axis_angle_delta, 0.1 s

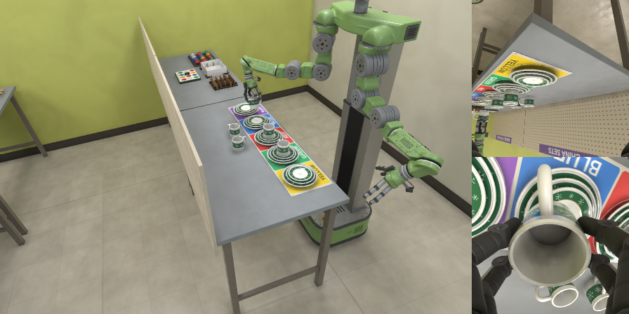R 420 -440 969, -6 26 -96, -35 90 27, 51, tips 19 -34 146, 18 33 146, -18 34 146, -18 -34 147. L 259 541 974, 41 -53 -74, 79 61 0, 126, tips 19 101 127, 18 -102 129, -18 -102 128, -18 102 129. Base. Camera 1071 1282 1919, -22 -76 -61, -94 33 -7

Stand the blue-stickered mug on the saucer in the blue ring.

right position: 0.2 1.4 -0.5; rotation: -0.16 -0.29 0.94 14.3; gripper: 3.6; thumb: 0.0 1.5 -0.3; index: 0.0 -2.1 -0.6; middle: 0.0 -2.3 -0.6; ring: 0.0 2.4 -0.6
left position: 0.0 0.0 0.0; thumb: 0.0 0.0 0.0; index: 0.0 0.0 -0.1; middle: 0.0 0.0 -0.1; ring: 0.0 0.1 -0.1
base: 0.0 0.0 0.0
